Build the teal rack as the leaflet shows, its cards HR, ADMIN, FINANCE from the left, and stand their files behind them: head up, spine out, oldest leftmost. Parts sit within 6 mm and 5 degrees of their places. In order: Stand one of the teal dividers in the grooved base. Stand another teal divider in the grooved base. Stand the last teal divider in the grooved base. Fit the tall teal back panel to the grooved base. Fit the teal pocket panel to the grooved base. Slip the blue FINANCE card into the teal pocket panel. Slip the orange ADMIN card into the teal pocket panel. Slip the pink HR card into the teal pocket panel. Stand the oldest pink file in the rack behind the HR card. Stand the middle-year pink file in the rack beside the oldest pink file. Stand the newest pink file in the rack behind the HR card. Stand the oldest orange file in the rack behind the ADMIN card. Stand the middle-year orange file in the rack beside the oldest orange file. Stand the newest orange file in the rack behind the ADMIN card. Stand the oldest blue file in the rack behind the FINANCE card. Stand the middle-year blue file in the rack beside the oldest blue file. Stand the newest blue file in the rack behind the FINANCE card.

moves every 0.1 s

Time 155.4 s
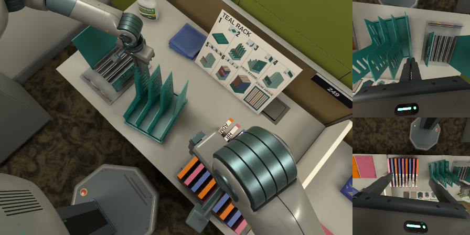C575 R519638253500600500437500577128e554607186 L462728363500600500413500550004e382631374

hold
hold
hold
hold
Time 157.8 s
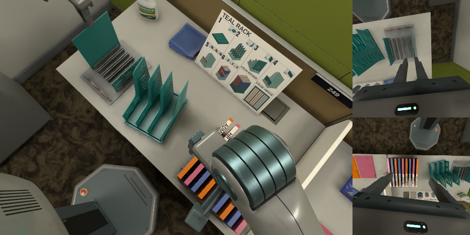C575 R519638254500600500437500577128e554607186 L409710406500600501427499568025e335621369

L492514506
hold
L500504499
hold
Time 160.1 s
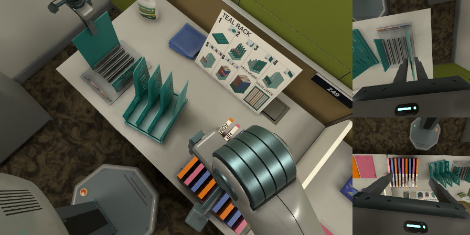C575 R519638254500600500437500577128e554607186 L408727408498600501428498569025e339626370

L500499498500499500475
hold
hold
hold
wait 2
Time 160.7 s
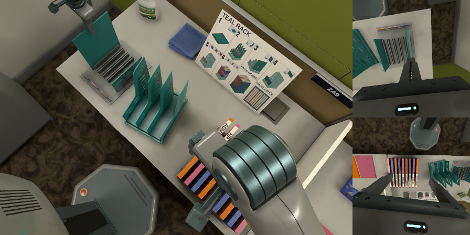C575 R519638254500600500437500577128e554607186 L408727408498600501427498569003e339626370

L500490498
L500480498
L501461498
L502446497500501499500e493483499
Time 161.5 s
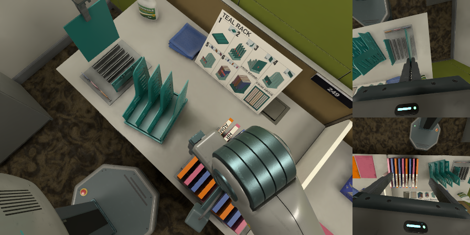C575 R519638253500600500437500577128e554607186 L411701405499600501432499573003e336619369

L525434485500511500500
L525434485500512500500e518481505
L525434484500512500500e520479505
L524433484500512500500e523477505
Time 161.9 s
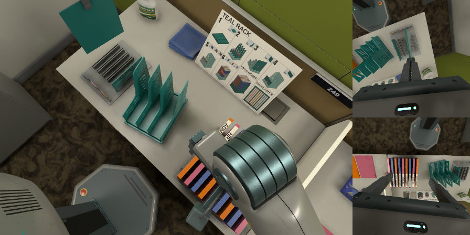C575 R519638254500600500437500577128e554607186 L420679401499600501442498581003e340613370

L525433484500512500500e526477505
L526434484500512500500e527475504
L529438482500513500500e532474504
L534443479500516499500
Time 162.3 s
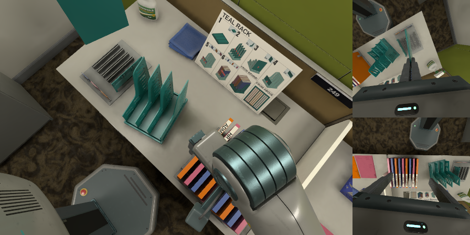C575 R519638254500600500437500577128e554607186 L428658396499600501454499589003e348605372

L540457476500519499500
L546472473500522500500
L550486471500523500500
L551494470500524500500
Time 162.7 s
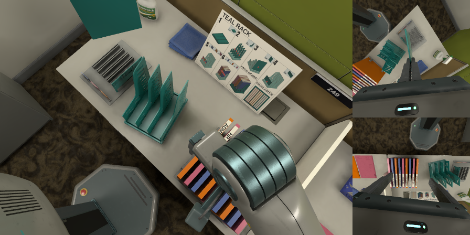C575 R519638254500600500437500577128e554607186 L443647388499600501476499597003e362599373

L551497470500524500500e548492500
L551498469500524500500e549492498
L551498469500524500500e551492496
L551498469500524499500
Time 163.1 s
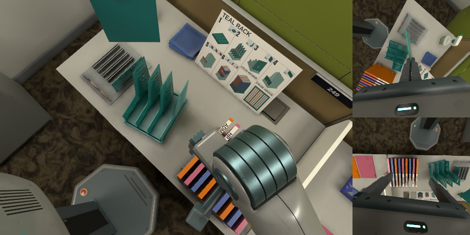C575 R519638254500600500437500577128e554607186 L460647379499600501504499600003e377596373

L551498470500524499500
L551500470500524500500
L550506470500524500500
L548516471500523500500
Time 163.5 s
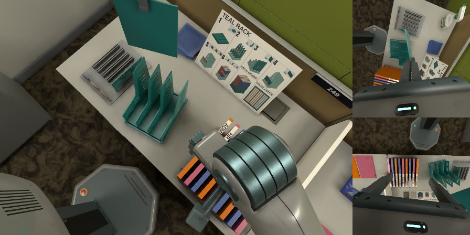C575 R519638253500600500437500577128e554607186 L478647369499600500532500595003e394595370

L539532476500518499500
L529547482500514499500
L516559489e518529500
L506566495e511531502
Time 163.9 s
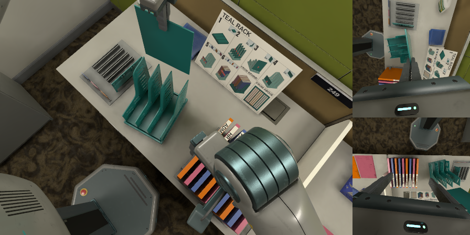C575 R520638253500600500437500577128e554607186 L489658363500600501548500588003e404602369

L500568498
L498569499
L498569499
L499568499
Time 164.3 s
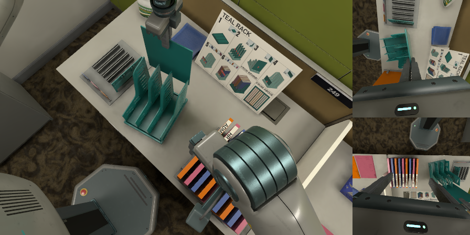C575 R519638253500600500437500577128e554607186 L490685362500600500549500587003e405613370

L499568499
L499568498
L498563497
L497555496
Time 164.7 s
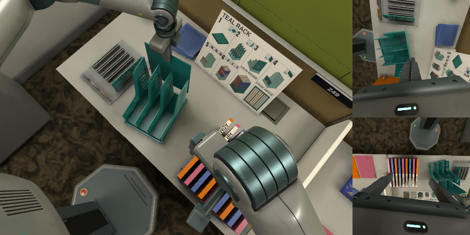C575 R519638253500600500437500577128e554607186 L490705362500600500549500587003e406625369

L496540495
L496526494
L497513496
hold
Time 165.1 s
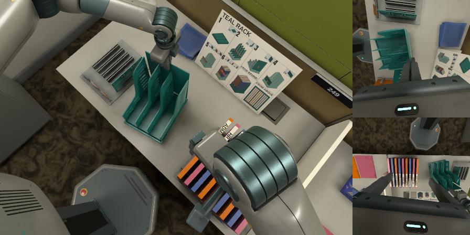C575 R519638253500600500437500577128e554607186 L489719361500600500549500587003e406632369

hold
hold
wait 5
L498500500
L497501501500501501500
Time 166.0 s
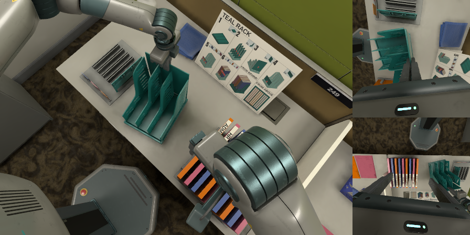C575 R519638253500600500437500577128e554607186 L489720361500600500549500587003e406632369

L496502500
L496502497
L497502496
L498504497
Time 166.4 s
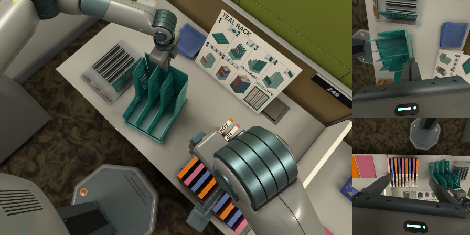C575 R519638253500600500437500577128e554607186 L488721361499600500550500587003e406632369

L498506498e505503498
L499510499e504503498
L499513499
L499516499
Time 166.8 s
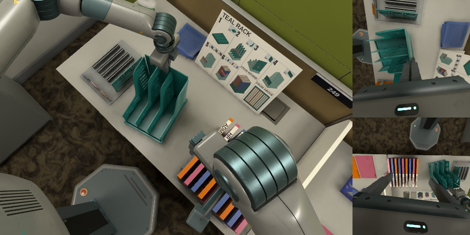C575 R519638253500600500437500577128e554607186 L488725361500600500550500587003e406633369

L498512499
hold
hold
hold
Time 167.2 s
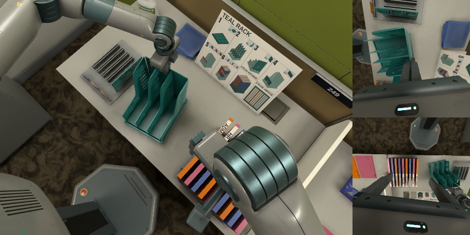C575 R519638253500600500437500577128e554607186 L488728361500600500550500587003e407635368

L498500499500500500521
hold
hold
hold
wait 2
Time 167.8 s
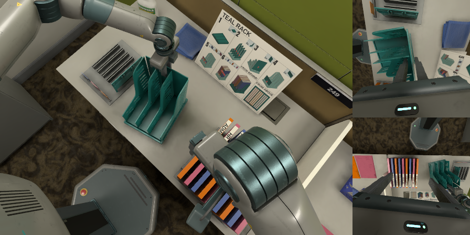C575 R519638253500600500437500577128e554607186 L487728360499600500550500587024e406635368

hold
hold
hold
hold
L500491499
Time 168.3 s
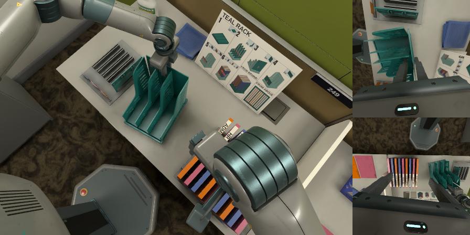C575 R519638253500600500437500577128e554607186 L487728360499600500550500587024e406635368

L500481499
L499466500500499500500
L496455501500498500500
L485449504500491500500
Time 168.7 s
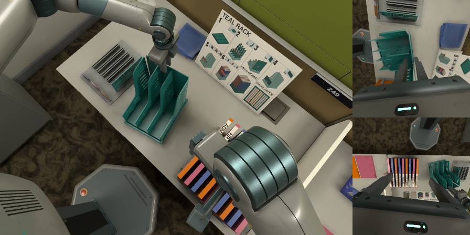C575 R519638253500600500437500577128e554607186 L487717361500600500549500587024e405631369

L473450507500484500500
L461453512500478500500
L454457515500475500500
L447468518500473500500
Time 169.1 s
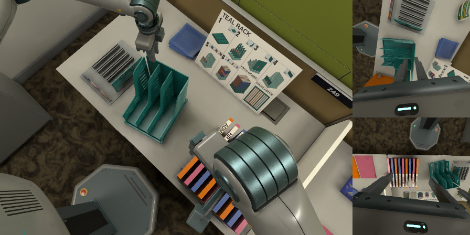C575 R519638253500600500437500577128e554607186 L475702365500600501526499597024e393623373

L442481520500472501500e445488508
L442496519499473501500
L447507517499474501500
L458526513500474500500
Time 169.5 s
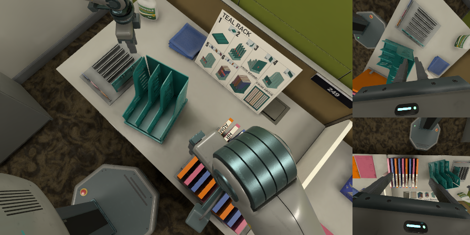C575 R519638253500600500437500577128e554607186 L456701372500600500494500600024e374620375

L469542509500474500500
L477555507500473500500
L480561506500473500500
L480564506500472500500e494527497
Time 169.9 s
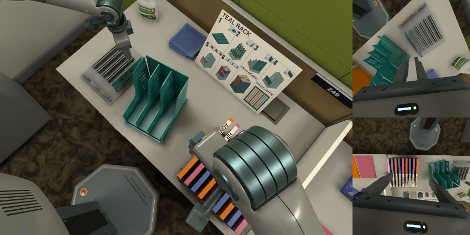C575 R519638254500600500437500577128e554608186 L448719374500600500464500593024e367627375

L480564505501472500500e497526497
L480564505501472500500
L481563505501473500500
L484558504501478500500
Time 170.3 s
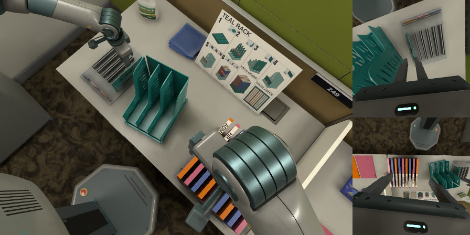C575 R519638253500600500437500577128e554607186 L442741377499600500436499577024e365636374

L488552503501483500500
L492539501501490499500
L496526500
L499513499
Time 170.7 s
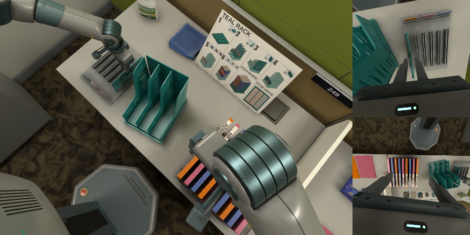C575 R519638254500600500437500577128e554607186 L439754377499600500427499569024e366644372

L500505499
L500501499500500500500
hold
hold
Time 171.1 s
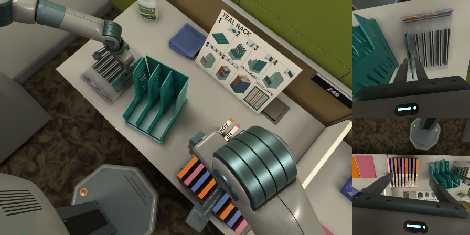C575 R519638253500600500437500577128e554607186 L440755377500600500427499569024e366645372

hold
L500503499
L500507498
L500514498
L500518498
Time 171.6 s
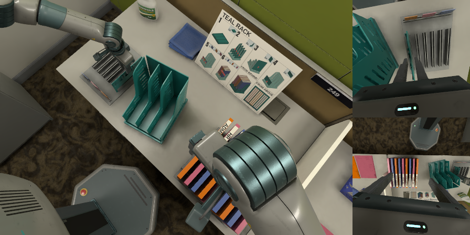C575 R519638253500600500437500577128e554607186 L440757377499600500427499569024e367646372

L499517499e511508498
L500512499
L499506499
hold
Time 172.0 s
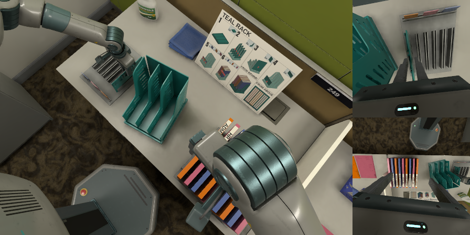C575 R519638254500600500437500577128e554607186 L440762377499600500427499569024e369648371

hold
hold
L500499499500500500476
hold
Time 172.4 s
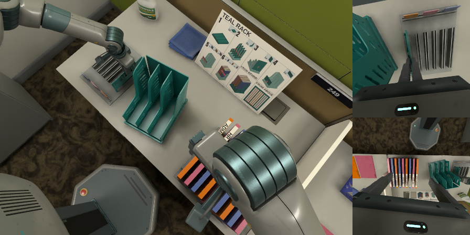C575 R519638253500600500437500577128e554607186 L440763377499600500427499569003e369648371

hold
hold
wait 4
L501499498
hold
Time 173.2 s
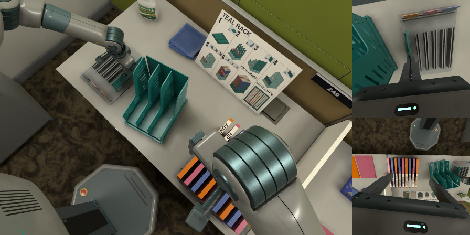C575 R519638254500600500437500577128e554607186 L440763377499600501427499569003e369648371

L501499498500500500500
hold
hold
L500491498
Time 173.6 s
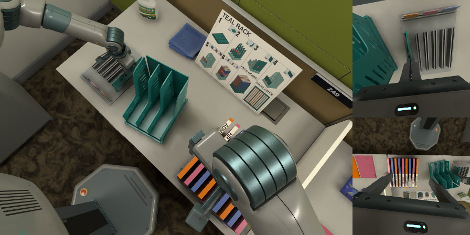C575 R519638254500600500437500577128e554607186 L440763377499600501427498569003e369648371

L501481498
L501463498
L501448498
L500436498500503499500
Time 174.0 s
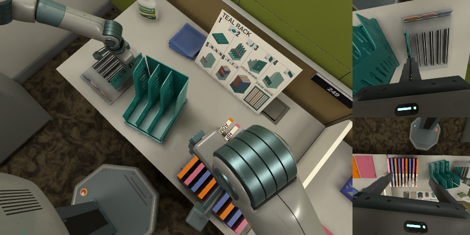C575 R519638254500600500437500577128e554607186 L440751377499600501427499569003e366643372

L499431498500507500500
L499429499500511501500e488466505
L500429498499513501500
L499429499499514501500
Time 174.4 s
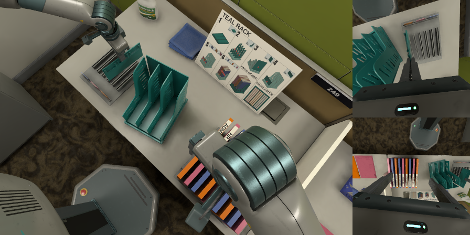C575 R519638253500600500437500577128e554607186 L440727377500600501436499577003e361633374

L499429498499514500500
L499429498500514500500
L500429495500514500500
Re500501501 L502433486500516501500e501474501
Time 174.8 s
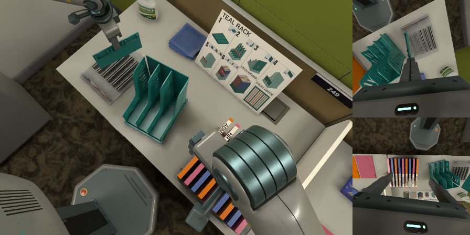C575 R519638254500600500437500577128e554607186 L440704376500600501450499586003e356624374

L506439473500517501500e507475501
L510454458500517501500
L513469445500517500500
L514483436499516500500
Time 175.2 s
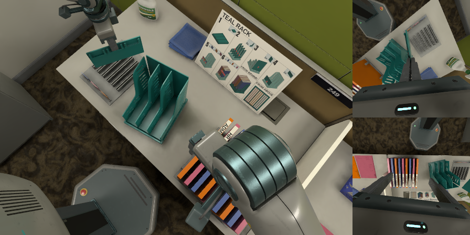C575 R519638254500600500437500577128e554608186 L444690363500600501468499595003e359617374

L515491432499515500500
L515497430499514500500
L515499430499514500500e544497501
L515500430499514500500
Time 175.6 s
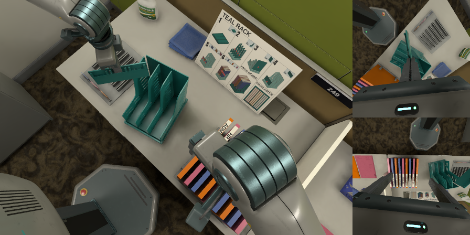C575 R519638254500600500437500577128e554607186 L449689340500600501484499599003e370616375

L515499430499514500500
L515502430499514500500
L515506432500515500500
L513519438500516500500
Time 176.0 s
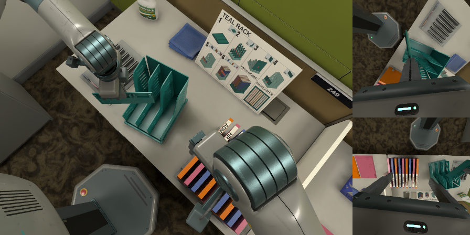C575 R519638253500600500437500577128e554607186 L454690318500600501501499600003e389616374

L511533446499517500500e554520487
L507549462499517500500
L504559477499516500500
L501565490499515500500
